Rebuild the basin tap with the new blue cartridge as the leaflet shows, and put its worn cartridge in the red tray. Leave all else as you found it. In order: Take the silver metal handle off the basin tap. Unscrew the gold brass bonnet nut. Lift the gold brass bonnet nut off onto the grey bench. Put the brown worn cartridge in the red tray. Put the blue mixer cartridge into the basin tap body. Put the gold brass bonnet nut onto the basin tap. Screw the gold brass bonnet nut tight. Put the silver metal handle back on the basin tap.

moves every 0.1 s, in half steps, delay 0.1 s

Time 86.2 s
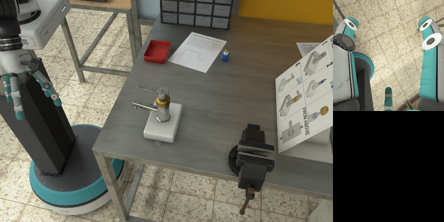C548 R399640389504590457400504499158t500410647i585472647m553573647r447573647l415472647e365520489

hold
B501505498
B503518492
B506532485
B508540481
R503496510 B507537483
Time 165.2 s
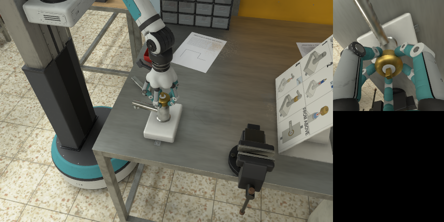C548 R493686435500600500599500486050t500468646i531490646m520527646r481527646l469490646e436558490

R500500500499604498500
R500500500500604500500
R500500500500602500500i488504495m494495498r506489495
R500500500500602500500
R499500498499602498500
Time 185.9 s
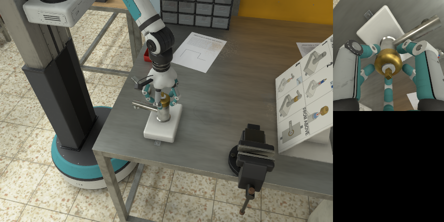C548 R493686436500600500523500597060t500462647i537488647m523531647r478530647l463488647e436558490

R498498501500500500500
Rt500501500i499501500m499499500r501499500l501500500
R498498501500502500500t500505500i495502500m497496500r503497500l504501500
R498498501500506500500r503496500
R498498501500508500500t500505500i495502500m497496500r503496500l504502500
R498498501500508500500t500502499i497501499m498498499r501498499l503501499
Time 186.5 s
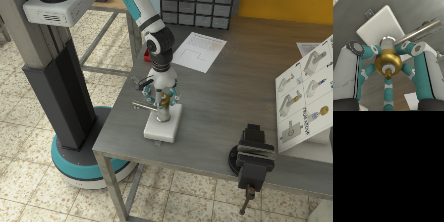C548 R493686436500600500523500597054t500465647i534489647m521528647r480528647l466489647e436558490

R498500501500508500500t500512495i483505493m490487493r509487493l515505494
R498500501500510500500t500520491i473509486m483477486r516477486l526508487
R498498501500538500500t500521490i471509484m483476485r517476485l527509486
R498498501500576500500i472509485m484477486r516477486
R498496501500598500500i473508486m484478487r515478487l525508487
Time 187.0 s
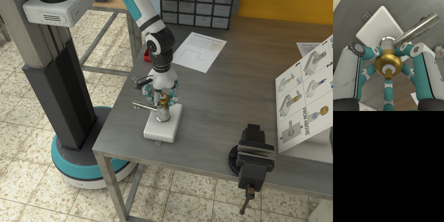C548 R493686435500600500539500592048t500468646i531490646m519526645r482526645l470490645e437558490

R497496502500602500500t500519491
R497496502499602498500r515479487
R497496502499602498500
R498496501500602500500i474508486m485479487l524507487
R498496501500600500500
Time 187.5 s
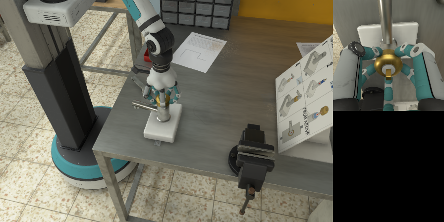C548 R493687435500600500597500522048t500468646i531491646m519526646r482526645l470490645e436558490

R498496501500600500500
R498496501500602500500
R497496502500602500500
R497496502500602500500
R498496501500602500500
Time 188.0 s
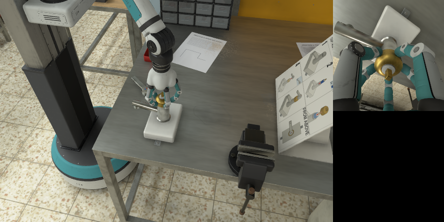C548 R493687435500600500574500433048t500468646i531491646m519526645r482526645l470490645e437558490

R498496501500602500500
R498496501499602498500
R498496501500600500500
R498496501500600500500
R498496501500602500500
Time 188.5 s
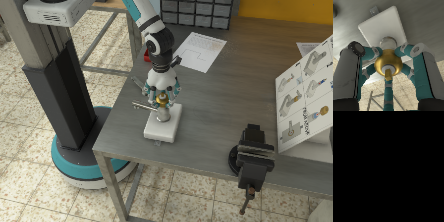C548 R493687435500600500487500401048t500468646i531491646m519526645r482526645l470490645e437558490

R498496501500602500500
R498496501500602500500
R498496501500602500500
R498496501500602500500
R498496501500602500500
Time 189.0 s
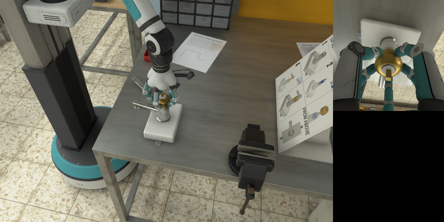C548 R493687435500600500411500454048t500468646i531490646m519526645r482526645l470491645e437558490

R498494501500598500500
R498494501500568500500i475512486m481481487r510475487l526501488
R498494501500530500500i476516486m477483487r507473487l527497488
Ri477519486m475485487r505471487l528493488
Ri478520486m474486487r504471487l528492488
